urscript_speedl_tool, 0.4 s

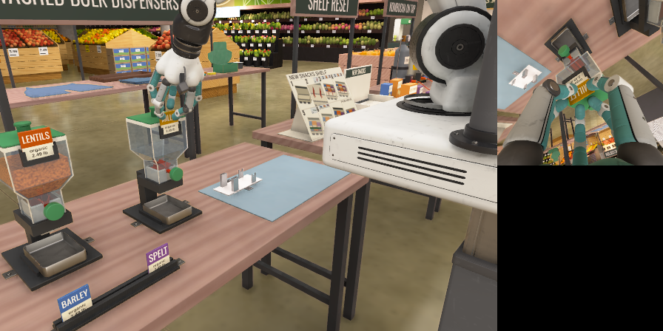R -187 176 841, -35 89 30, -66 -46 59, 28, tips 0 -20 147, 29 -9 147, 13 18 146, -14 19 147, -29 -9 147. Base. Camera 480, 0 36 93, 100 1 0

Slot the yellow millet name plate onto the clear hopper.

speedl(in_tool([0.000, -0.044, -0.147, 0.03, 0.01, 0.01]), a=5)
rq_move(155)
set_thumb([0.000, -0.035, 0.000])
set_index([0.032, -0.011, 0.000])
set_middle([0.021, 0.028, 0.001])
set_ring([-0.020, 0.028, 0.000])
set_little([-0.035, -0.012, 0.000])
set_base([0.000, 0.000, 0.000])
